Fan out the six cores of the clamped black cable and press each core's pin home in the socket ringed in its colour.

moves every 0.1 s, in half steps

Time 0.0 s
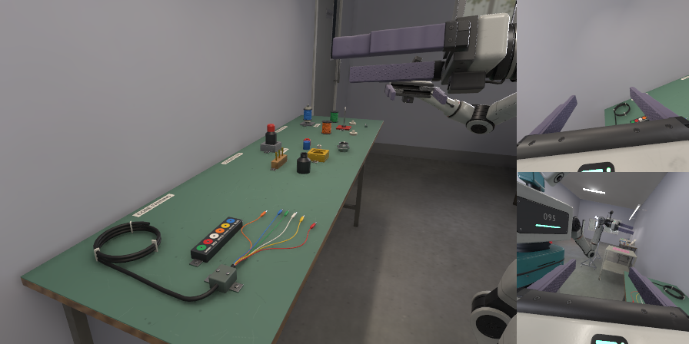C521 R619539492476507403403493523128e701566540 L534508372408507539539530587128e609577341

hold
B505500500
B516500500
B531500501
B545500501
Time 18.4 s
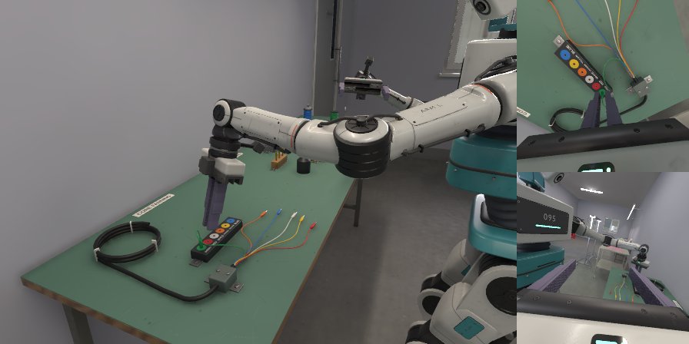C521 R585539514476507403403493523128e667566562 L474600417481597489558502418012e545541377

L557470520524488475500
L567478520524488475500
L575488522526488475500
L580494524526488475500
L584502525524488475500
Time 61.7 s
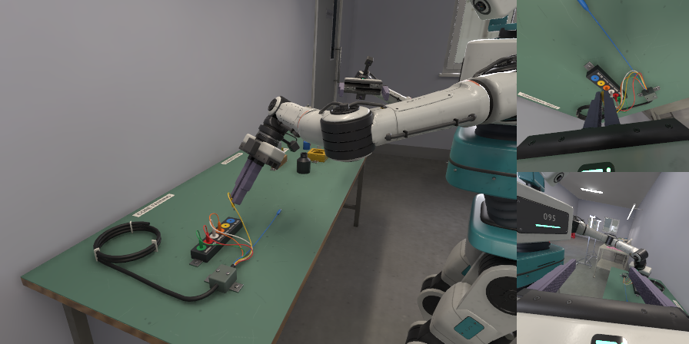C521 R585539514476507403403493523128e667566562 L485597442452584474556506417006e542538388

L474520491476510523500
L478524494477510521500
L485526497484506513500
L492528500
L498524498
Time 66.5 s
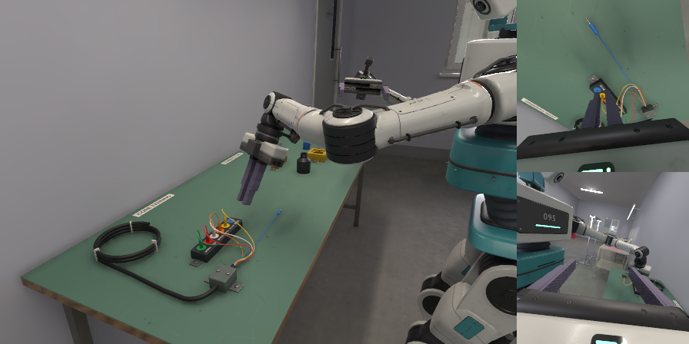C521 R585539514476507403403493523128e667566562 L492599446467594487563511423012e542538385

L529496511528488474500
L529500511528490474500
L529502513526490475500
L529504511526490475500
L527506511528488476500
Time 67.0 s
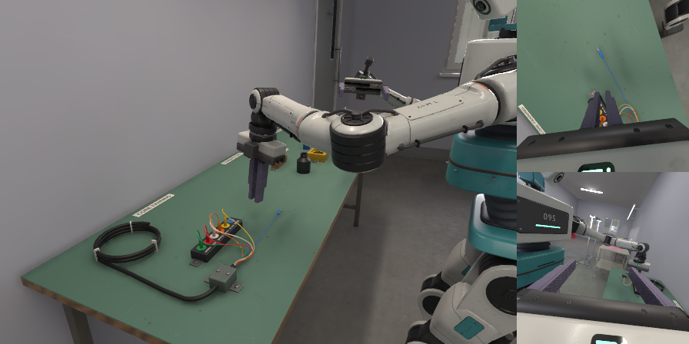C521 R585539514476507403403493523128e667566562 L500599449491599509573513433012e544540379

L524510510528488476500
L525512512526490477500
L523514512526490475500
L520514510528488474500
L520516510528488476500
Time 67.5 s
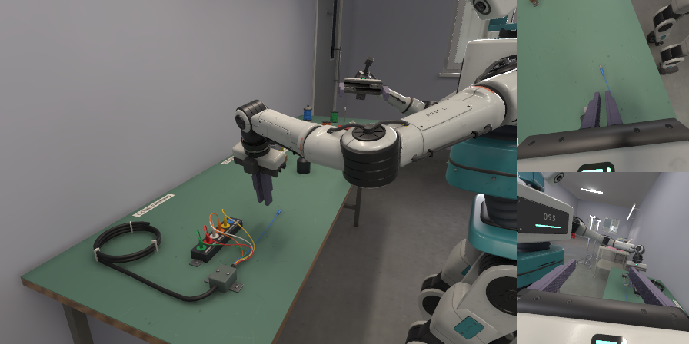C521 R585539514476507403403493523128e667566562 L506602452512593535583510445012e547544372

L518518511526490477500
L516518509526490475500
L514520510528490474500
L512522510528488476500
L508520511523490481500
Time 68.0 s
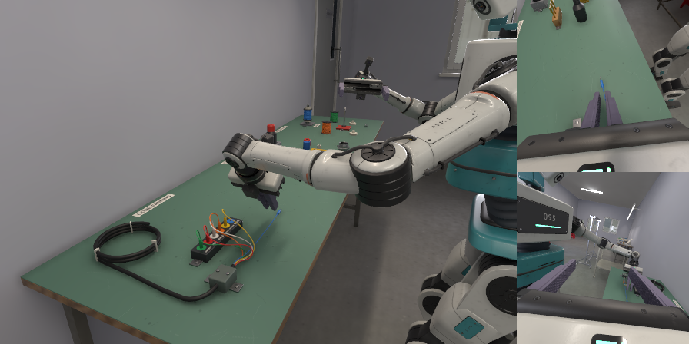C521 R585539514476507403403493523128e667566562 L511607455527576559590503456012e551550369

L506516509514494487500
L503512506
hold
L500500500500500500500
hold
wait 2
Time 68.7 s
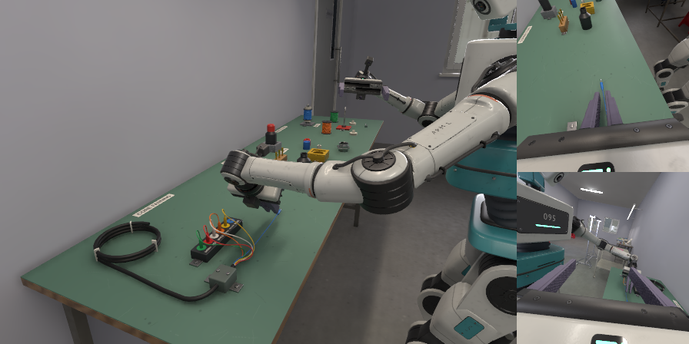C521 R585539514476507403403493523128e667566562 L511610456530571564591500458012e552553370

L510508519500498500500
L515516536500494500500
L518524541500492500500
L515524538500492500500
L511522528
